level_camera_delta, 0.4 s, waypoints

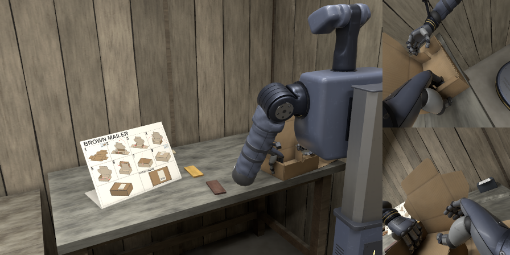R 547 633 1585, -93 23 -27, -34 -34 87, 48, tips 15 15 124, 21 78 125, 4 79 125, -13 79 121, -25 81 108. L 377 697 1472, -9 100 -5, -86 -10 -50, 7, tips 16 -37 122, 21 -58 123, 5 -60 122, -12 -60 121, -28 -63 108. Base. Camera 1522, -1 30 96, 100 4 0

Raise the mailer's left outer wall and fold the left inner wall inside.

R500512500497500500504t495496499i500499500m500501500r495499500l503497501 L501507502501501498494t500491497i499501500m500497501r500500500l500500500 B500500500
